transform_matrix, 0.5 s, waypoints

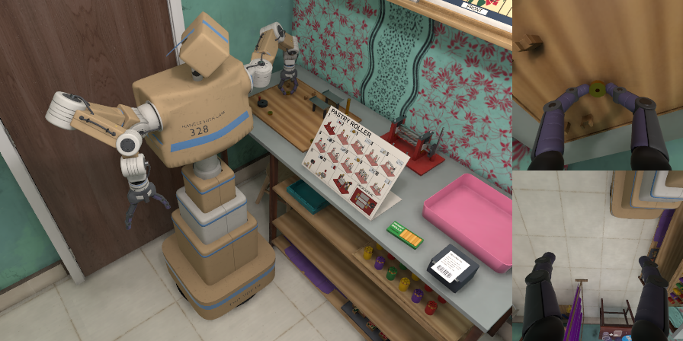R 273 -383 229, 0 0 -100, 0 100 0, 126, tips 0 -74 146, 0 74 147. L -242 673 25, 0 0 -100, -38 -93 0, 23, tips 0 20 146, 0 -20 146. Base. Camera 1259 -640 1345, -58 42 -69, 60 80 -2
right matrix: -1.000 0.000 -0.001 0.273 0.000 1.000 0.000 -0.383 0.001 0.000 -1.000 0.229; gripper: 0.126; thumb: 0.000 -0.074 0.146; index: 0.000 0.074 0.147
left matrix: 0.925 -0.379 -0.001 -0.242 -0.379 -0.925 0.003 0.673 -0.002 -0.002 -1.000 0.025; gripper: 0.023; thumb: 0.000 0.020 0.146; index: 0.000 -0.020 0.146
base: 0.000 0.000 0.000

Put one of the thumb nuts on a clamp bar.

right matrix: -1.000 0.000 -0.003 0.273 0.000 1.000 0.001 -0.383 0.003 0.001 -1.000 0.229
left matrix: 0.922 -0.387 -0.003 -0.236 -0.387 -0.922 0.003 0.681 -0.003 -0.001 -1.000 0.075; gripper: 0.005; thumb: 0.000 0.007 0.141; index: 0.000 0.000 0.139
base: -0.001 0.000 0.000
